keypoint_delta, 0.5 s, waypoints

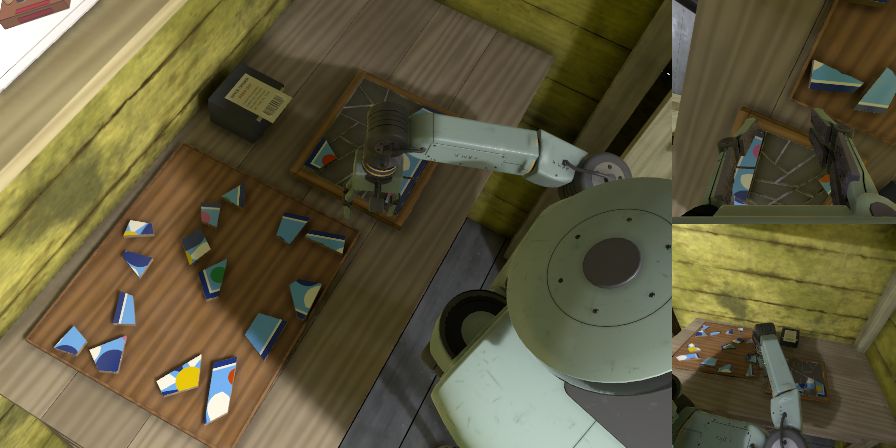R 167 1195 703, 0 100 1, -100 0 7, 67. Base. Camera 1267, 8 87 48, 100 -9 0

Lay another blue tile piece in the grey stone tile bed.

R397511359496501524500500472 B500500500
